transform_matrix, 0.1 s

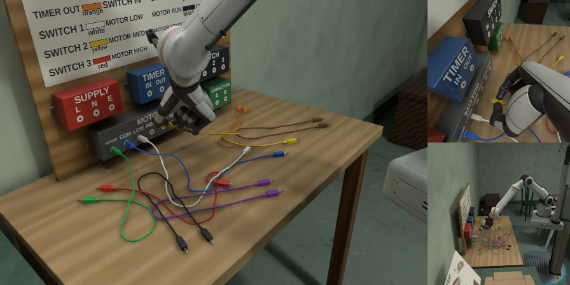R 670 402 90, 43 44 -79, 32 -89 -31, 0, tips 25 52 154, 27 79 157, 9 64 89, -14 61 80, -31 59 72. Base. Camera -145 654 497, 79 -37 -48, -44 -90 -4
matrix: 0.842 0.325 0.430 0.670 0.122 -0.892 0.435 0.402 0.525 -0.314 -0.791 0.090; gripper: 0.000; thumb: 0.025 0.052 0.154; index: 0.027 0.079 0.157; middle: 0.009 0.064 0.089; ring: -0.014 0.061 0.080; little: -0.031 0.059 0.072
base: 0.000 0.000 0.000

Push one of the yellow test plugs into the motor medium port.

matrix: 0.844 0.274 0.460 0.678 0.070 -0.908 0.413 0.411 0.531 -0.316 -0.786 0.079; thumb: 0.027 0.073 0.143; index: 0.030 0.059 0.145; middle: 0.009 0.063 0.089; ring: -0.015 0.061 0.080; little: -0.030 0.059 0.073
